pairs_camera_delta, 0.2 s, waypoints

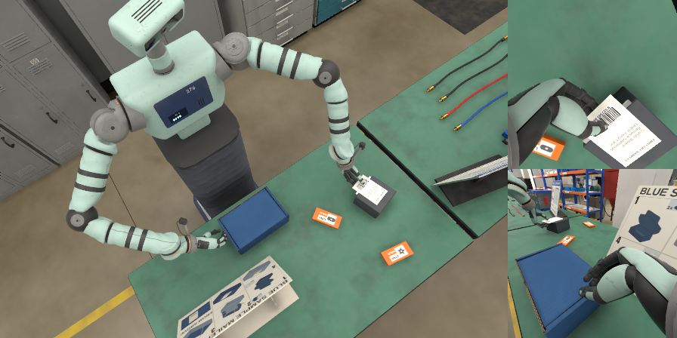R -124 238 1208, 39 -26 88, 88 38 -28, 8, tips 13 29 105, 18 50 105, 3 50 105. L 426 53 1312, 70 70 13, 28 -10 -96, 18, tips 13 -24 105, 17 -55 106, 3 -55 105. Base. Camera 1320, -11 -43 -90

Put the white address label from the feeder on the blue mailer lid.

R: position x=+0 y=+0 z=+0 grip=+1 thumb thumb_x=+0 thumb_y=+0 thumb_z=+0 index index_x=+0 index_y=+1 index_z=+0 middle middle_x=+0 middle_y=+0 middle_z=+0 | L: position x=+0 y=+0 z=+0 grip=-8 thumb thumb_x=+0 thumb_y=-5 thumb_z=+0 index index_x=+0 index_y=+6 index_z=+0 middle middle_x=+0 middle_y=+5 middle_z=+0 | base forward=+0 left=+0 turn_left=+0.0
